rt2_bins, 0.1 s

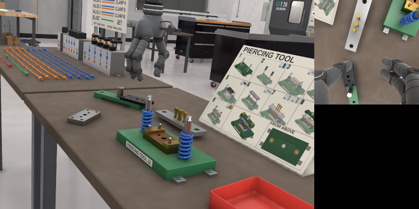R 853 7 160, 1 1 -100, -91 -41 -1, 69, tips 0 -47 176, 15 45 178, -15 45 178. Base. Camera 427 -1002 360, 41 87 -27, 91 -40 10

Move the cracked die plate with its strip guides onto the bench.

0 124 110 131 128 129 124 138 128 128 128 128 128 128 128 128 128 128 128 128
